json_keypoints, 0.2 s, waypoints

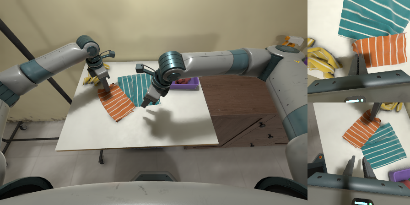R 477 39 928, 13 35 -93, 94 -35 0, 30. L 614 262 856, -2 -2 -100, -79 -61 3, 3. Base. Head 0 56. Camera 127 1 1445, 56 0 -83, 0 -100 0
{"right": {"points": [460.6, -3.1, 1039.3, 453.3, 47.9, 928.1, 499.8, 30.5, 928.2]}, "left": {"points": [616.3, 264.3, 976.4, 605.0, 255.2, 856.7, 623.2, 269.2, 856.1]}, "base": [0.0, 0.0, 0.000], "head": [0.000, 0.977]}

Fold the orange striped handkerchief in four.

{"right": {"points": [460.5, -3.2, 1039.2, 453.2, 47.8, 928.1, 499.7, 30.5, 928.1]}, "left": {"points": [611.2, 259.2, 990.7, 599.4, 251.0, 870.9, 619.6, 266.6, 870.6]}, "base": [0.0, -0.2, 0.000], "head": [0.003, 0.975]}
